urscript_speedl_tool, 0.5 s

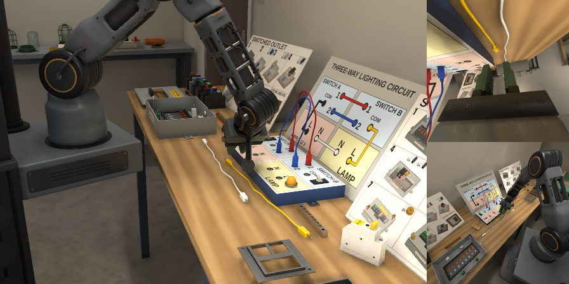R 61 415 1093, -22 73 65, -96 -3 -29, 23. Base. Camera 492, 0 35 94, 100 -1 0

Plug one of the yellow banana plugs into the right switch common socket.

speedl(in_tool([0.001, 0.001, 0.008, 0.02, -0.02, 0.02]), a=5)
rq_move(194)
set_base([0.000, 0.000, 0.000])
